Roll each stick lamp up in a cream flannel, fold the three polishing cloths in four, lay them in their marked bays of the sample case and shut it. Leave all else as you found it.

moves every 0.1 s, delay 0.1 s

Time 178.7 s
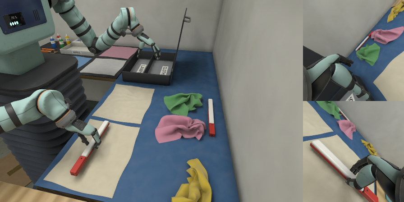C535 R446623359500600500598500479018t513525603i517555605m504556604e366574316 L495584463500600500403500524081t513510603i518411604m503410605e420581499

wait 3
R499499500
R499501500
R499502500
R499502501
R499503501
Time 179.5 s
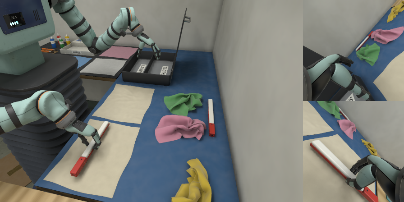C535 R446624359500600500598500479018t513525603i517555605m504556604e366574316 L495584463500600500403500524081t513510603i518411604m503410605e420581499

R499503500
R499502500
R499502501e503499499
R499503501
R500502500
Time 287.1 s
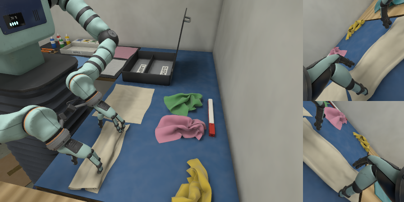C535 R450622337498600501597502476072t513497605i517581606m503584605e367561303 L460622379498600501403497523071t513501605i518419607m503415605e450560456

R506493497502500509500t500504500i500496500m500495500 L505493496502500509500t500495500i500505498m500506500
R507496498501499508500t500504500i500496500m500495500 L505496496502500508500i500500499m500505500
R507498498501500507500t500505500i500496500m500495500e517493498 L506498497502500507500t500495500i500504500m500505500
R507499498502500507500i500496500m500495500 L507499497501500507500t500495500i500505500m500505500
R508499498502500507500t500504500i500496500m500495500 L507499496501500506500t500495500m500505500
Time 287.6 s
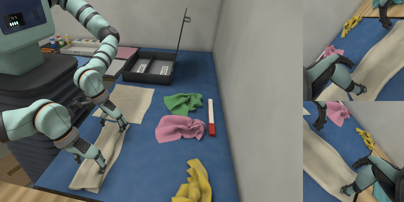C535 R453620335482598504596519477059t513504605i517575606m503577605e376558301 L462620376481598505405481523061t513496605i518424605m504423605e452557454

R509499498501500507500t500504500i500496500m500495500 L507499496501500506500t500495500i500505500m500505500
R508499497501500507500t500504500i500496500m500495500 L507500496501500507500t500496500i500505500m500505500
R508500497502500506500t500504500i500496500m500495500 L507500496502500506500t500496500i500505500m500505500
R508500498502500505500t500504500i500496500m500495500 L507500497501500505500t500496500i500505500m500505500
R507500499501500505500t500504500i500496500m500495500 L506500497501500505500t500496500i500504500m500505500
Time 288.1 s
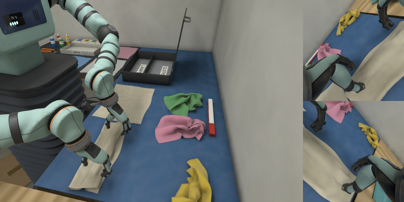C535 R458620333469595507592532478047t513510605i517569606m503570605e385556302 L467620374469595508408468522046t513490604i518432605m504431605e452554449

R506500499501500505500t500504500i500495500m500495500 L505500498501500505500t500496500i500505500m500505500
R504500500501500504500t500504500i500495500m500495500 L503501499500500504500t500496500i500504500m500505500
R502501500500500503500t500504500i500494500m500495500 L502501500500500503500t500496500i500504500m500505500
R500502500500500503500t500504500 L500502501501500503500t500496500
R500502501501500502500t500504500i500496500m500497500 L499503501501500502500t500498500m500501500
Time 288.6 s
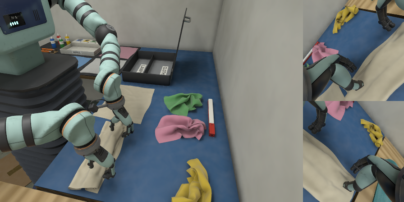C535 R461622332461591509589540479035t513515605i517562606m503562606e390556304 L469621372461591509411459522034t513484604i518439605m504438605e451553445

R499503501501500502500t500501500 L499503501500500502500t500493499i500505500m500502500
R499504502500500502500t500505499i500495499m500497499 L499504502500500502500t500497500i500502500m500502500
R499505502500500502500t499500500i500499500m500499500 L499505502501500502500t500496500i500502500e499497495
R499505501t500505499i500496499m500498499 L499505502t500500501e500496494
R499504501500500501500t500501500i501501500m500499500 L499504501500500501500t500498500i500502500e500496495
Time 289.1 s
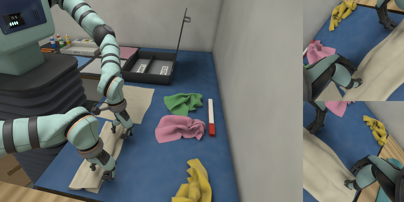C535 R461624332456589510587545479025t513520604i517557605m503558605e392557305 L469624372456589511413455521025t513479604i517442605m504441605e450553443

R498503501500500501500t500503500i500498500 L498502501t500493498i500506499m500503499e500497496
Rt500508499i500495499m500497500 L499501501t500499500i501500500m500501500
R499499501t500500501i500500501m500500501 Lt500501500i500499500
Ri500502500 Lm500500501
Rt500496501m500501500 Lt500503500
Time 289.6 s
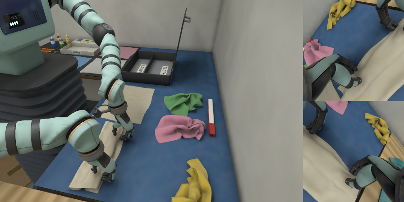C535 R460626332455589511586546480017t513525604i517553605m503556605e393557306 L469626372455589511414454521020t513477604i518444605m504443605e450552441

hold
Lt500501500
Rt500502500m500499500 Lt500499500m500502500
Rt500504499i500499500 Lt500498500i500501500m500501500
R499499501499500498500t500502499i500501500 L498498502499500498500t500500501i500499500
R498499501499500497500t500502500 L498499502499500497500t500498500i500501500m500501500
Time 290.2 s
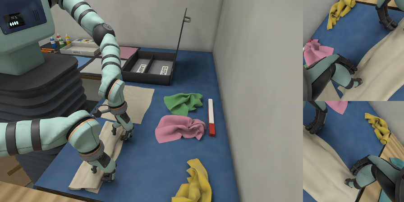C535 R460626332456589510587545479020t513523604i517556605m503556605e393557306 L469626372456589511413455521022t513478604i517444605m504444605e450552442

R498499502499500496500t500507498i500497499m500498499 L498499502499500496500t500495499i500503499m500503499
R499500501499500495500t501514496i500492498m500496498 L498500502499500496500t500496500i500502500m500504500
R498501501499500496500t502518494i500490497m500495498 L499502502499500495500t501496500i500503501m500505500
R498503501499500496500t502515496i500493498 L500502501499500495500t500499500i500502501m500504500
R499502500498500495500t501507498 L500501501499500495500i500504500m500501499
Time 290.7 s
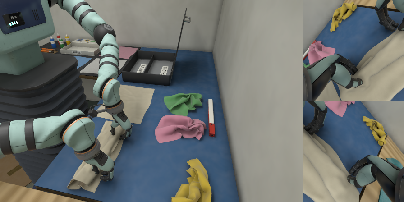C535 R460627333463592509590538479002t514536601i518549603m503552603e390558305 L468627372463593509410462522022t512481605i517446606m504446606e450553444

R499499501499501495500t499490505i500505503m500501502 L499501502499500496500t501495499i500505500m500502499
R498498502499501496500t499492505i500503503m500499502 L498500502499500496500t502488498i500505499m500503499
R499499501499500497500t499495503i500502502 L498500502
R499499501t499502501i500497501m500496501 L498500502500500498500i500503498
Rt500505500i500495500m500495500
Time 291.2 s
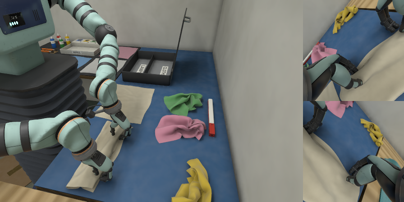C535 R460628332469595507592532477007t513531604i518551605m503551605e386559305 L468627372469595507408468522020t512481605i518449606m504447606e451553445

Ri500495500m500495500
Rt500505500i500493499m500494499
Rt500505500i500494500m500494500
Rt500505500i500495500m500495500
Rt500505499i500494499m500495500
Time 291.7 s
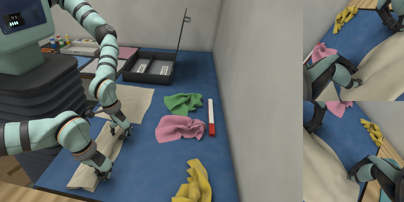C535 R460628332469595507592532477000t513536605i518545606m503543606e386559305 L468627372469595508408468523020t512481605i518449605m504447606e451553445

Ri500495498m500498499
Rt501513496i499490497m501495498
Rt502519493i498487495m501494497
Rt502521492i498486494m501493497
hold
hold
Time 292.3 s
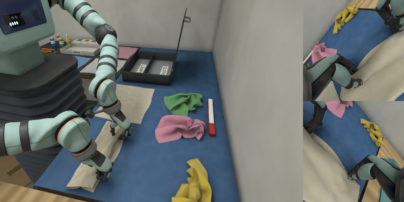C535 R460628332469595507592532477000t512538605i517543606m504540606e386559305 L468627372469595508408468523020t512480605i518449605m504447606e451553445

hold
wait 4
R500497501 L500500501500500501500
R500496501500500502500 L500500501500500502500
R500496500501500503500 L500499501501500503500
R501496501501500504500 L500498501501499504500
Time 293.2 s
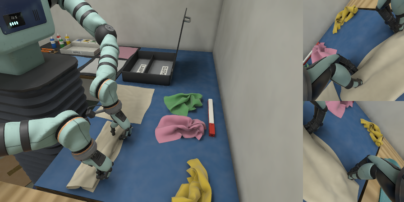C535 R460627332468594507592533477000t512539605i518543606m504540606e387559305 L468627372468594508408467523020t512480605i518449605m504447606e451553445

R501495501501500504500 L500497501501499504500
R500494501501500504500 L499496501501500503500
R500494500 L499497502500500502500t502490498m500504499
R500495501500500502500 L500496501500500502500t501494498i500503499
R500495501 L500496501t500494498i500503499m500503499
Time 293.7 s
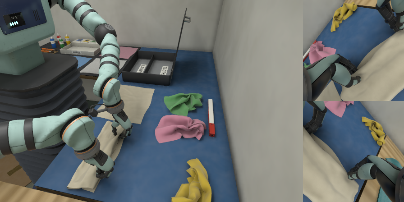C535 R460625332462592509589539478000t512539605i518543606m504540606e389557305 L468626372462592509411461521008t513472604i518452604m504450605e451552444

R499494501 L499495501t500495498i500504499
R498494501 L498494502t500495499m500502499
R498494502t501498500i500499500m499502500 L498494502t501495499i500503499m500502499
R498494502t500498499i501500500 L498494501t501494498i500504499m500502499
R499495501t500498499 L498494501t501493498i499505499m500503500
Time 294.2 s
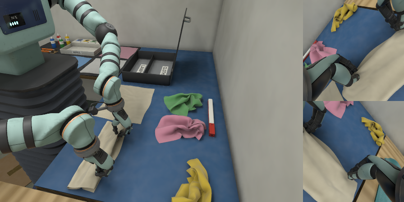C535 R460623332461592509589540478000t512538605i518543606m504540606e390556304 L468624373461592509411460521000t513467602i518454603m504453604e452552445

R499495501t500500499m499501500 L499495502t501492497i499506498
Rt500503499i500497499m499500500 L499496502t501491497i499507498m500503500
R499497501t500504499i499496499 L499497501t501490497i500508497m500503499
Rm500499499
Ri499497499 L499498501t501489496i500509497m500503499
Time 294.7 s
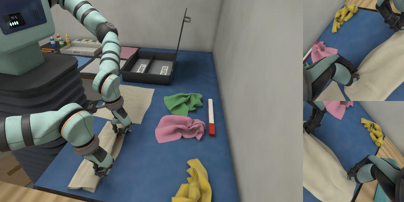C535 R460622332461591509589540478000t512536604i519543606m503542606e390556303 L468622373461592509411460521000t513466603i517455604m504456604e452551445

Rt501502499i500498499
Lm500503499
Rt501503499 Lt501489496m500503499
hold
Rm501500500 Lm500503499
Rt500503499i500501500 Lt501488495i498509496
Lm500504498
Li499510496
Rm500499500
hold
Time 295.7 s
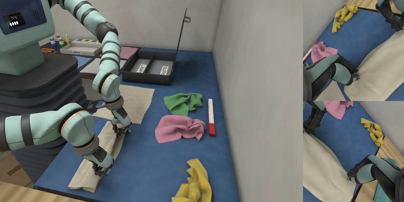C535 R460622332461591509589540478000t511535605i518541605m504541605e390556303 L468622373461592509411460521000t513466603i518455605m503458604e452551445

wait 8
Rt500503499
hold
hold
hold
hold
hold
hold
L498496502499500498500
Rt500502499i501502501m500501500 L496494503499500497500
Rt500496499i501510502m500505500 L494493503499500496500
R499497502t500498499i501506501m500503500 L494492504499500495500
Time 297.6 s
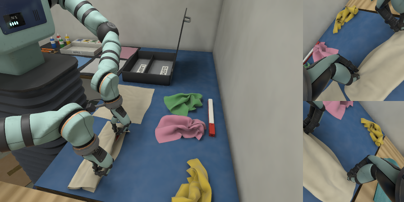C535 R460622332461591509589540478000t511534604i518541605m504541605e390556303 L467621373463592509410462522000t513466603i519456605m503458604e453551447

Rt500492500i501510501m500508500 L494491504499500495500e506496506
R500497501t500497500i500506500m500503500 L493490504498500494500
Rt500493500i500509499m500507500 L493490504498500494500
Rt500499500i499504499m500502500 L493490503499500494500
R500498501t501494500i500509499m500507500 L493491504499500494500
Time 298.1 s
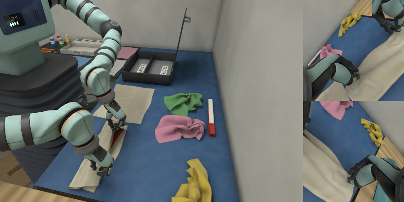C535 R460621332461591509589540478007t511529604i519549607m504548605e390556303 L464617374473596506406473523000t513466603i519456605m503458604e456550450

R500497501t501498500i500503499m500502500 L493491504499500494500
R500497502t501493500i500507499m500507500 L494491504499500495500
Rt501498500i499501499m500503500 L494492503499500495500
R500498501t500493501i499507500m500508500 L495494503499500496500
Rt500493500i499507500m500508500 L496495503499500497500
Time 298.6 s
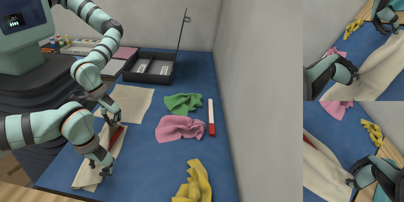C535 R460621333461591509589540478021t512522604i518556605m504556605e390555303 L461613376484599504404484523000t513466603i519456605m503458604e457550452

Rt500493500i500507500 L498496502
hold
hold
hold
hold
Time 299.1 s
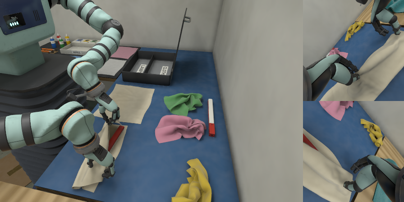C535 R460621333461591509589540478035t512515604i518564605m503563605e390555303 L461612376487599503404486523000t513466603i519456605m503458604e457550453

hold
R498497502500500499500t500499500i500501500m500501500 L496496502
R498495502500500497500t500498500i500502500m500502500 L494494504500500499500
R497494501499500496500 L493493505
R496495501499500496500t500497500i500502500m500502500 L491492505500500499500
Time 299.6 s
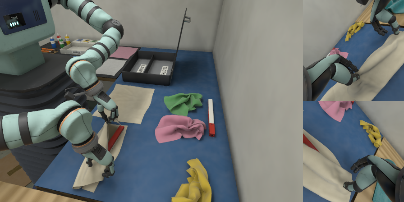C535 R460620333463593509590538478038t512514604i518565605m503565605e389555303 L459611377487599503404487523000t513466603i519456605m503458604e457550453

R495495502499500495500 L490491505500501498500
R495494501499500495500i500502500m500502500 L490491505
R496494501499500495500 L490491505499500499500
R496494501498500494500t500498500i500502500m500502500 L489490506499500498500
R496494502498500494500 L489490506500500498500
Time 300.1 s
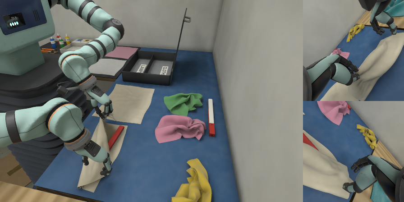C535 R458617333472596507593528477043t512512604i518567605m503567605e384555301 L454606379490599502403490524000t513466603i519456605m503458604e458550455

R496494502499500495500t500497500i500502500m500502500 L490491505
R496494501499500496500 L491492505500500499500e501496499
R496495501499500496500i500502500m500502500 L492492505
R497496501499500496500t501498500m500502500 L493493504500500499500
R497497501499500497500 L494495503500500499500
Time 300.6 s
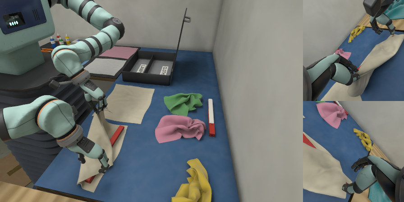C535 R457615333481598505595519477048t512509604i518570605m503570605e379555299 L449602381493600502403492524000t513466603i519456605m503458604e458549455

R498497501 L496496502
hold
hold
hold
R503499504501500503500t500502500i500499500m500499500
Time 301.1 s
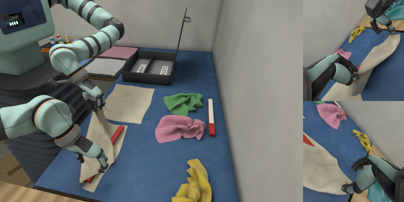C535 R456615333483598504596517477050t513508604i518570605m503571605e377555299 L448601381493600502403493524000t513466603i519456605m503458604e458549455

R507500507501500506500t500505500i500497500
R509501509501500507500t500510500i500494500m500497500
R511502511502500509500t500501500i500499500m500499500
R513503511503500510500t500505500i500497500m500497500
R513503512503500510500t500499500i500499500
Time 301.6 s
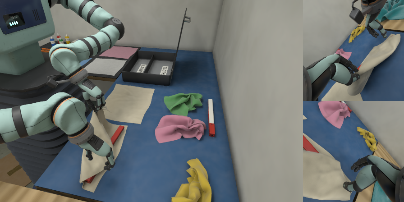C535 R461616337470595508592531477041t513514604i518566605m503569605e386556302 L448601381493600502403493524000t513466603i519456605m503458604e458549455

R513502512502500510500t500502500i500498500m500499500
R513502512502500510500t500507500i500495500m500498500
R511503512502500510500t500500501i500499500m500499500
R509503511502500509500t500505500i500496500m500497500
R507503509502500507500t500498500i500500501
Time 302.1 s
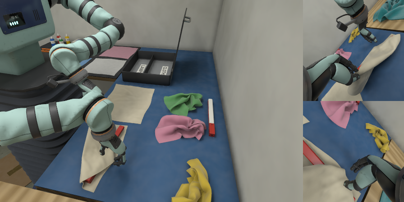C535 R467619343452587512584550479035t513517605i518563605m503566605e401556310 L448601381493600502403493524000t513466603i519456605m503458604e458549455

R505504507501500506500t500503500i500499500m500499500
R503504506501500505500t500499500m500497500
R501504505501500503500
R500505504500500502500
R500505503500500502500
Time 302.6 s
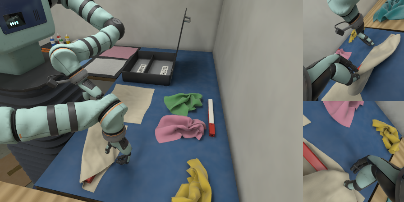C535 R469622346443581514579558481032t513517605i518562605m503562605e408557316 L448601381493600502403493524000t513466603i519456605m503458604e458549455

R500505503500500502500m500499500
R500505503500500502500m500499500
R500504503501500502500t500505500i500498500m500499500
R499503502501500502500t500502500m500498500
R498501501501500503500t500504500i500498500
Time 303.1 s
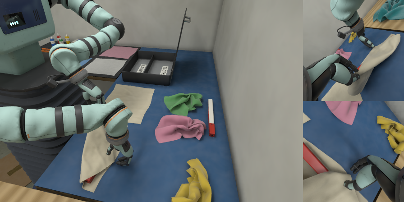C535 R469625347440578515576562482030t513519605i518561605m503561605e410558319 L448601381493600502403493524000t513466603i519456605m503458604e458549455

R498500502501500504500t500509498i500494499m500496499
R497500502501500505500t499500500i500499500m500499500
R497499502501500506500t500505499i500496500m500498500
R497499502501499506500t500499501i500500501
R496500502501500506500t500501500i500499500
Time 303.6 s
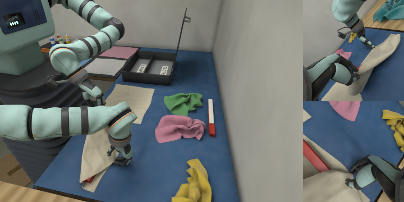C535 R468626347433572517570570483021t513524604i518557605m504558605e413558322 L448601381493600502403493524000t513466603i519456605m503458604e458549455

R496500502501500506500t501508498i500495498m500497499
R496500501501500504500t501517495i499489497m500495499
Rt502520493i499488496m500494498
R498499501500500501500
Rt499488504i501506503m500502502
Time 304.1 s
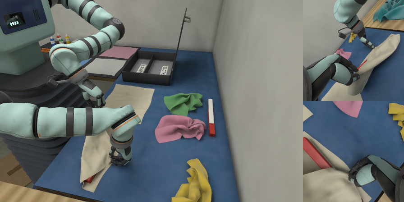C535 R467627348428567518565575484000t514539600i517547602m504551603e415557324 L448601381493600502403493524000t513466603i519456605m503458604e458549455

Rt499485505
hold
Rt499495502i500501501m500500501
R499499501500500498500i500499500
R499499501499500497500t500502500i500498500
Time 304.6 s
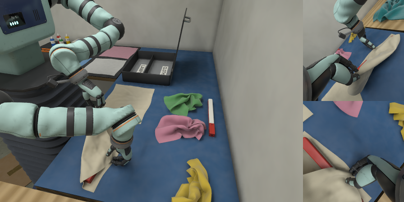C535 R467626348427567518565575484015t513526605i518553606m503553605e415557325 L448601381493600502403493524000t513466603i519456605m503458604e458549455

R499499500499500497500i500498500m500498500
R498499500499500497500t500503499i500498499
R498499501499500496500t501508498i500495498m500497499
R498499502499500496500t501513496i499492497m500496498
R499498501499500497500t500500501i500500501m500498500
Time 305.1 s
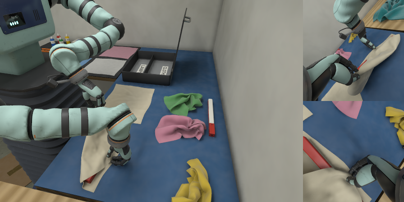C535 R467627348432572517570570483006t513531604i518549604m503550605e412558322 L448601381493600502403493524000t513466603i519456605m503458604e458549455

R499498500499500497500t499500501i500499501m500496500
R499499501i500499501m500497501
Rt500502500i500496500m500496500
Rt500503500i500496500m500495500
Rt500503500i500496500m500495500
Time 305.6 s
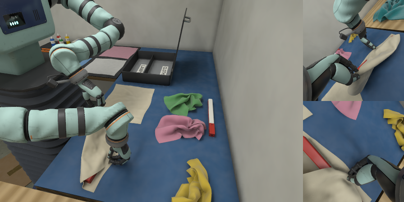C535 R467627348435574516572567483000t513534604i517545605m503545605e411558321 L448601381493600502403493524000t513466603i519456605m503458604e458549455

Rt500503501i500495500m500495500
Rt500504500i500495499m500495500
Rt500505500i500494498
Rt501508498m500498499
Rt502515495i499492497m501495497
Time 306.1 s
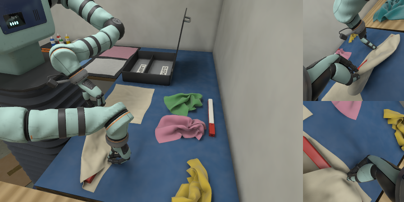C535 R467627348435574516572567483000t512534606i518540605m503540606e411558321 L448601381493600502403493524000t513466603i519456605m503458604e458549455

Rt503524490i498487494m501493496
Rt503526489i498485493m501492496
R499498501500500499500m500492495
R500496501499500498500t503519492i498490495m500495496 L496500502500500501500
R500493500499500496500t502510496i500495498m499498498 L492503503501500503500
R501490499499500494500t501496499i500507501m499507500 L489504503501500505500
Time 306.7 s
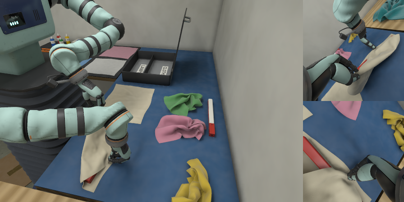C535 R467627348436575515573566482000t512537605i518539605m505539605e410558320 L448602382492600502403492524000t513466603i519456605m503458604e458549455

R502489499498500493500t500494500i497505500m499503500 L487505503501500506500
R503488500498500493500t501494500i498505500m500506500 L486506504502500506500
R503488499498500493500t501497500m500502500 L485506504502500507500
R501488500498501492500t501494500i500507500m500507500 L484507504501500507500
R500489500499501493500t500497500i500504500m500503500 L485508504501500507500
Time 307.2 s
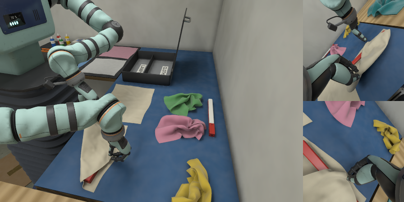C535 R469622347446583513581556481000t513532604i518545605m504546605e407557316 L441605383481598505405481523000t513466603i519456605m503458604e456552455

R499490501499500494500t500494500i500507500m500507500 L486508504502500507500
R498491500498500494500t500498500i500502500m500502500 L487508503502500507500
R498492500498500494500t500493500i500506500m500507500 L489508503501500506500
R498492500499500494500t500498500i500501500m500502500 L490509503501500505500
R497492500499500494500t500493500i500507500m500507500 L490511503501500505500
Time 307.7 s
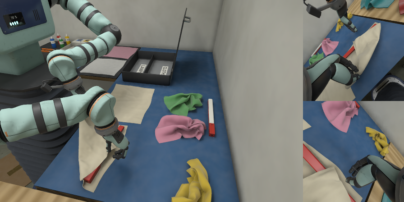C535 R469618346457590511587544479012t513527604i518552605m504552605e402557311 L433611384469595508408468523000t513466603i519456605m503458604e454556455

R497493500498500494500t500498500i500502500m500501500 L490512503501500505500
R497493500498500494500t500493500i500507500m500507500 L491513503501500505500
R497493500499500495500t500498500i500501500m500501500 L491513502501500505500
R496493500499500495500t500493500i500506500m500507500 L491513502501500505500
R496494500499500495500t500499500i500501500m500501500 L492513502501499505500
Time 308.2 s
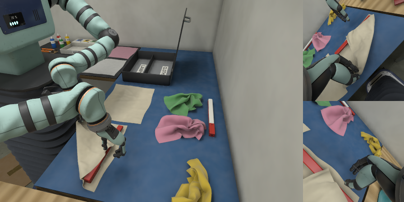C535 R468614345467594508591534478026t513520604i518559605m504559605e397556308 L428618385460591510411459522000t513466603i519456605m503458604e450560456

R497494500499500496500t500494500i500507500m500506500 L493512502501500504500
R498495500499500496500t500499500i500501500m500501500 L493511503501500504500
R498496500499500496500t500493500i500507500m500506500 L494509503500500503500
R498496501499500497500t500494500m500506500 L495507502500500502500
R498496501m500505500 L497504501500500502500
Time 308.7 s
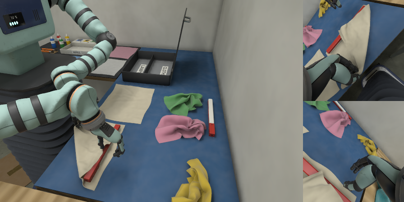C535 R467612345476597507594525477035t512515604i518564605m504564605e394556306 L424625386453587512415452521000t513466603i519456605m503458604e447563456

L498500501500500501500
L499499501
hold
hold
Lt501488496m501503499
L498498502t501493498i498505498m501500500
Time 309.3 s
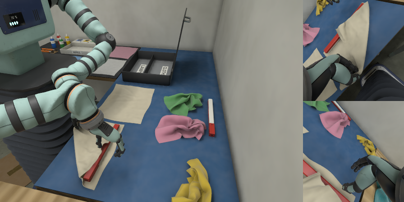C535 R467612344477597506594524477045t512510604i518568605m503568605e393556306 L423627386451587512416450520000t513466603i519456605m503458604e447564456

L497498502t500501500i499498500m501494501
Lt500504501i499495500m500493501
L498498501t500509501i499491500m500489501
L497498502t500506501i499494500m500495500
L498498502t500508500i500493500m500493500
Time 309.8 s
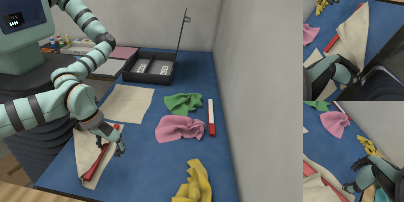C535 R467612345477597506594524477045t512510604i518568605m503568605e393556306 L422626386451587512416450520009t513471604i518449605m504449605e446564456

L499497501t500503500i500498500m500498500
L500494502500500499500t500504500i500497500m500496500
L501491504t500503500i500497500
L504486506499500498500
L506482508499500497500t500502500m500498500
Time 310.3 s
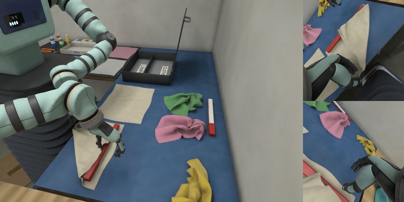C535 R467612344477597506594524477045t512510604i518568605m503568605e393556306 L423624387453587512415451521021t513477604i517444605m504444605e447563457

L507479509499500497500
L509477511499500496500t500502500i500499500
L509476512500500496500m500499500
L510477512500500496500i500499500m500499500
L511481513499500495500
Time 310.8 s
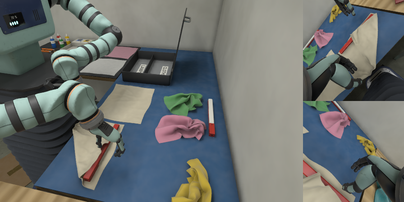C535 R467612345477597506594524477045t512510604i518568605m503568605e393556306 L428612392459591510412458521024t513479604i517442605m504442605e454558461

L511484514499500495500
L512487515499501495500
L515489517499501495500
L518491520499500494500
L520492523499500494500
